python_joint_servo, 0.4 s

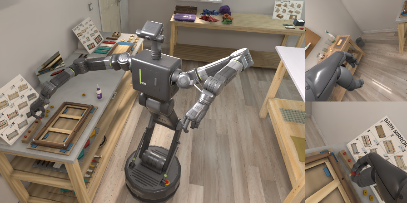R joints 63 67 -63 79 50 -67 55, 534 -542 128, 0 0 -100, 77 -64 0, 6, tips 16 35 124, 24 55 125, 6 56 126, -10 43 56, -22 42 51. L joints 27 128 -19 118 -50 49 172, 332 395 362, 0 0 -100, -95 30 0, 46, tips 15 -16 124, 24 -77 125, 6 -77 125, -10 -40 66, -22 -39 60. Torso joints 385. Base. Camera 1093 636 1119, -68 -40 -62, -52 85 1
right.servo_j([1.096, 1.167, -1.095, 1.379, 0.866, -1.169, 0.967])
right.gripper.move(0.006)
right.move_thumb(0.016, 0.035, 0.124)
right.move_index(0.024, 0.055, 0.125)
right.move_middle(0.006, 0.056, 0.126)
right.move_ring(-0.010, 0.043, 0.056)
right.move_little(-0.022, 0.042, 0.051)
left.servo_j([0.473, 2.233, -0.329, 2.064, -0.864, 0.851, 3.005])
left.gripper.move(0.046)
left.move_thumb(0.015, -0.016, 0.124)
left.move_index(0.024, -0.077, 0.125)
left.move_middle(0.006, -0.077, 0.125)
left.move_ring(-0.010, -0.040, 0.066)
left.move_little(-0.022, -0.039, 0.060)
torso.move(0.385)
base.move(0.000, 0.000, 0.000)

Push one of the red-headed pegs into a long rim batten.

right.servo_j([1.015, 1.149, -1.111, 1.373, 0.822, -1.094, 1.033])
right.gripper.move(0.000)
right.move_thumb(0.016, 0.047, 0.120)
right.move_index(0.023, 0.050, 0.123)
right.move_middle(0.005, 0.049, 0.122)
right.move_ring(-0.011, 0.043, 0.056)
right.move_little(-0.021, 0.041, 0.051)
left.move_index(0.024, -0.076, 0.125)
left.move_little(-0.021, -0.039, 0.059)
